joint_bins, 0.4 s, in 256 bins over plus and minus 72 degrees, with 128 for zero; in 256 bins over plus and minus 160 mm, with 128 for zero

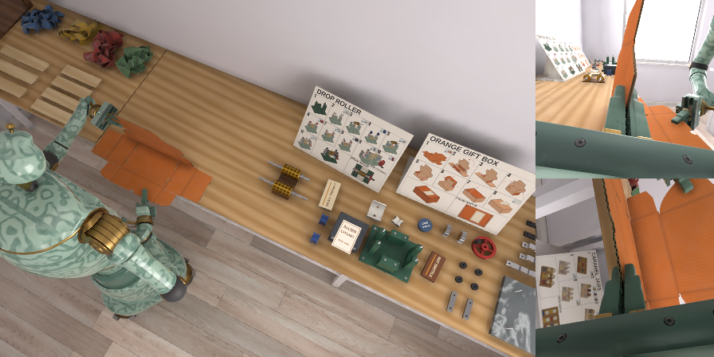R joints -6 44 -63 118 -89 -37 37, 284 -67 8, 78 61 -11, 13 0 99, 3. L joints 23 16 -1 81 153 -111 -55, 457 135 155, -3 -98 18, -99 0 -16, 2. Torso joints 363. Base. Camera 37 -837 1527, 34 21 -92, 50 -87 -2

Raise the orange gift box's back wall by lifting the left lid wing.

128 128 128 128 128 128 128 0 120 128 131 140 129 118 112 0 128 128 128 128
